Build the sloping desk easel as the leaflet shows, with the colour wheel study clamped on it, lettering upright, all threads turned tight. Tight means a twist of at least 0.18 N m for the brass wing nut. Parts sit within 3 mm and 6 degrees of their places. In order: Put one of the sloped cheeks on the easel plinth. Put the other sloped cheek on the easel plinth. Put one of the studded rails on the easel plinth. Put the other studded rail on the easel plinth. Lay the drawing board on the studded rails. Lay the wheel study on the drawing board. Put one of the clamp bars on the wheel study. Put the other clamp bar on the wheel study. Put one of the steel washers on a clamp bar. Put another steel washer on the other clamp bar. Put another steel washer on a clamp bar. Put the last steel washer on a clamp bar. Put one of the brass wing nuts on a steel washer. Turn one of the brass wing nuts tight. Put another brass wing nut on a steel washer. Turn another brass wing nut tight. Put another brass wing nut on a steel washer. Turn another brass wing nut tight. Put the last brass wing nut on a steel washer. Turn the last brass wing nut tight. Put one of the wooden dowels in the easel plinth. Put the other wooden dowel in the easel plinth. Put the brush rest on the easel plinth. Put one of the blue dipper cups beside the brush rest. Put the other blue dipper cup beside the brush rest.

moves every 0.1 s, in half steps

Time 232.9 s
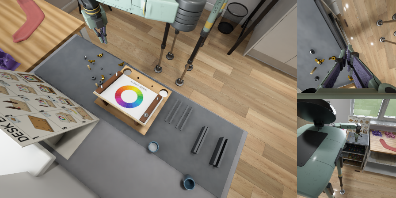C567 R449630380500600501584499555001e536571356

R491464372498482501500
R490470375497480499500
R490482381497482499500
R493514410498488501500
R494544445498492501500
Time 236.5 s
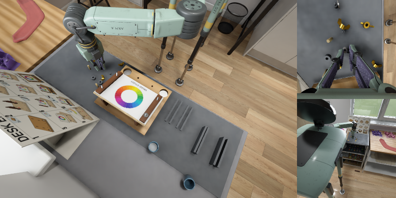C567 R448638348500600500573500568014e538577354

hold
hold
R500486500500498500509
R500474500500492500500
R499474498501470497500
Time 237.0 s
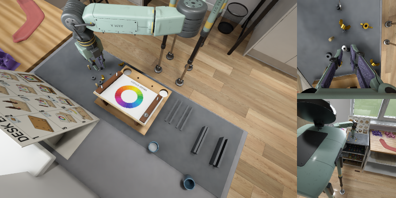C567 R448635348500600500570500572023e538576355

R499484498503448497500
R497492497503430495500
R496492495501416496500
R494496496500410494500
R494498494500410494500
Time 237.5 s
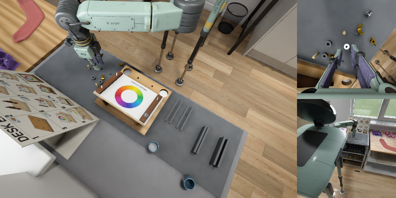C567 R447633347503600503506497600023e535573356

R492500494500410494500
R494502494500412494500
R496506495499416492500
R497508499499428492500
R497510499498450494500
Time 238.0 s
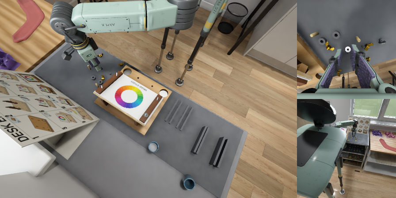C567 R445634346506600506439499579023e531571358

R500512500499470498500
R500508500500486500500
hold
R500500500
hold
R500502500498504501500
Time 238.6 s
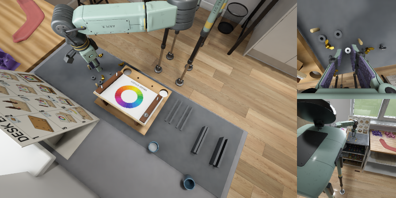C567 R445636346506600506432499573023e531572358

R497508503497518503500
R494514506496532506500
R494516506494534506500
R497516503496526506500
R499516503499514503500
